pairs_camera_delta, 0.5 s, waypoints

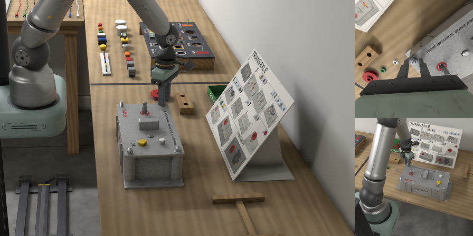R -44 -59 1948, -5 89 46, -41 40 -82, 27. Camera 957, 6 -89 -46

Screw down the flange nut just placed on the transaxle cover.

position x=+0 y=+1 z=+0 rotation rx=+0.0 ry=+0.3 rz=+0.2 grip=-27
